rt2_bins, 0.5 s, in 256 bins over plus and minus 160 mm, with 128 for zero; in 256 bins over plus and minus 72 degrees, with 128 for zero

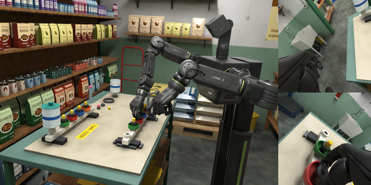R 515 1 102, 0 0 -100, 68 73 0, 20, tips 11 20 104, 20 52 105, 5 53 106, -8 34 48, -18 34 43. L 532 405 264, -1 0 -100, -98 -20 1, 28, tips 13 -11 90, 13 -67 92, 5 -37 62, -9 -34 55, -18 -33 50. Base. Camera 813 1207 598, -23 -93 -28, -97 23 5

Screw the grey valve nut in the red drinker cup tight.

0 128 126 128 127 128 33 241 128 131 127 127 125 127 128 125 127 128 129 128 128 128 128 128 128 128 128 128 128 164 128 128 128 128 128 128 128 128 128 128 128 128 128 128 128 128 128 128
